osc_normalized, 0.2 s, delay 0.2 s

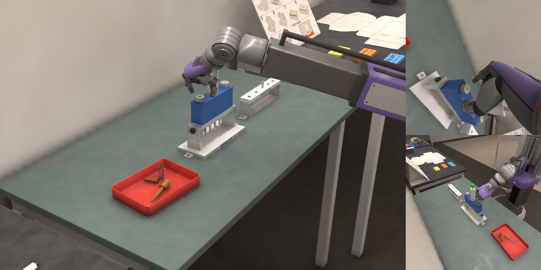R 754 301 190, 13 -45 -88, 96 27 0, 28, tips 15 15 122, 15 80 123, 6 36 87, -8 32 78, -18 32 70. Base. Camera -222 1408 824, 58 -67 -47, -75 -66 0

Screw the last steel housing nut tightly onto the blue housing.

[-0.254, 0.036, 0.048, 0.000, 0.000, 0.000, 0.40, 0.000, 0.000, 0.000, 0.000, 0.000, 0.000, 0.000, 0.000, 0.000, 0.000, 0.000, 0.000, 0.000, 0.000, 0.000, 0.000, 0.000, 0.000]
